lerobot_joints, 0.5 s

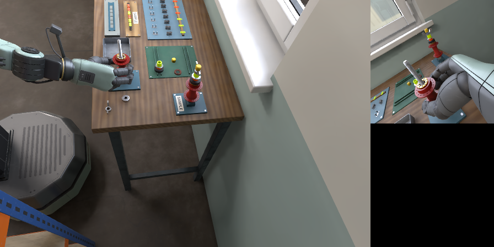R joints 31 -15 100 57 -41 6, 536 -69 862, 58 64 -50, 72 -69 -6, 41, tips 19 26 148, 31 86 150, 8 86 150, -13 48 78. Torso joints 724. Base. Camera 529 -666 1467, 23 48 -85, 96 -24 13
{"j1.pos": 31.4, "j2.pos": -15.1, "j3.pos": 99.6, "j4.pos": 56.7, "j5.pos": -41.2, "j6.pos": 6.3, "grip.pos": 35, "thumb_x.pos": 19.3, "thumb_y.pos": 26.3, "thumb_z.pos": 148.2, "index_x.pos": 30.6, "index_y.pos": 85.9, "index_z.pos": 149.7, "middle_x.pos": 7.8, "middle_y.pos": 86.3, "middle_z.pos": 149.6, "ring_x.pos": -13.3, "ring_y.pos": 48.1, "ring_z.pos": 78.4, "t1.pos": 724.4, "forward.pos": 0.0, "left.pos": 0.0, "turn_left.pos": 0.0}

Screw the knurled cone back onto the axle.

{"j1.pos": 42.7, "j2.pos": -15.1, "j3.pos": 101.7, "j4.pos": 57.1, "j5.pos": -52.8, "j6.pos": -1.8, "grip.pos": 35, "thumb_x.pos": 19.5, "thumb_y.pos": 25.9, "thumb_z.pos": 148.2, "index_x.pos": 30.6, "index_y.pos": 85.1, "index_z.pos": 149.7, "middle_x.pos": 7.7, "middle_y.pos": 86.4, "middle_z.pos": 149.5, "ring_x.pos": -13.3, "ring_y.pos": 48.8, "ring_z.pos": 79.7, "t1.pos": 724.5, "forward.pos": 0.1, "left.pos": 0.0, "turn_left.pos": 0.0}
